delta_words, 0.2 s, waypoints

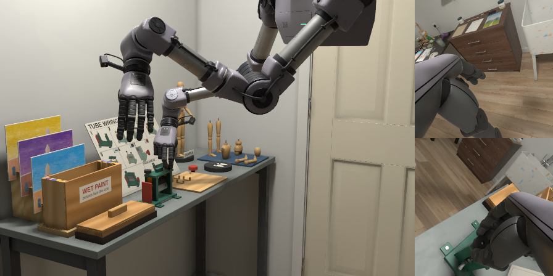R -133 478 1890, 0 100 0, -15 0 -99, 22, tips 15 26 124, 22 62 125, 5 65 125, -11 40 66, -27 37 59. L -190 228 1224, -12 99 -2, -15 0 99, 96, tips 15 12 123, 26 -105 124, 5 -106 125, -16 -106 122, -40 -102 103. Base. Camera 601, 0 20 98, 100 0 0

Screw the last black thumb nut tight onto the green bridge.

R right 0 close 19t502520494i499492497m500491496r500500497l500500497 L right 0t500500500 B500500500
